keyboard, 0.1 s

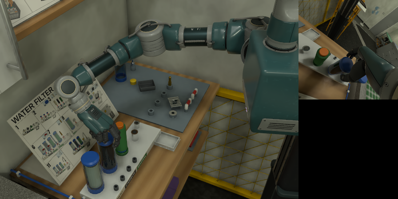R -161 776 732, 0 100 -2, 90 -1 -43, 68, tips 15 5 124, 24 88 125, 6 88 125, -10 40 66, -21 39 60. Base. Camera 962, -1 64 77, 100 2 0

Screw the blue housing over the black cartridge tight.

> q7 x1
